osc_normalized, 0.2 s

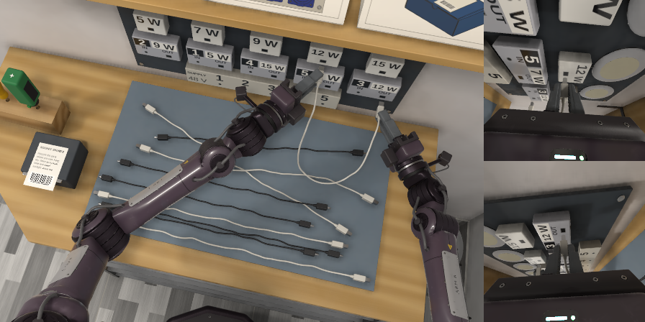R 711 -291 174, 82 57 0, 0 0 -100, 13. L 721 -115 275, 82 -57 0, 0 -1 100, 13. Base. Camera 149 -69 1202, 35 7 -93, 21 -98 0

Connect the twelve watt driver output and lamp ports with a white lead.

[0.000, 0.000, 0.000, 0.000, 0.000, 0.000, 1.00, 0.000, 0.000, 0.000, 0.000, 0.000, 0.000, 1.00, 0.000, 0.000, 0.000]
